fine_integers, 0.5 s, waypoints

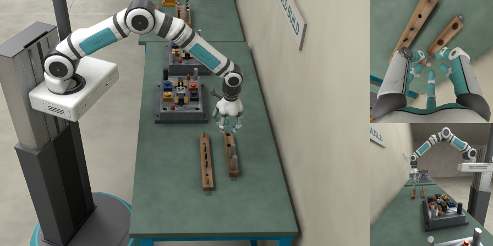R 649 243 1013, -1 0 -100, 98 18 -1, 40, tips 0 -28 147, 27 -9 147, 16 23 147, -16 22 147, -26 -9 147. Base. Camera 1019 -1078 2164, -30 71 -64, 92 40 1
64858,24330,101307,-20088,-24095,50,3974,0,-2781,14670,2673,-857,14678,1616,2297,14701,-1635,2238,14692,-2624,-854,14665,0,0,0

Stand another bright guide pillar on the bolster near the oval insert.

68742,21458,97410,-20133,-24125,23,4011,0,-2812,14624,2666,-844,14682,1601,2293,14705,-1620,2234,14696,-2609,-860,14669,2,-1,-1
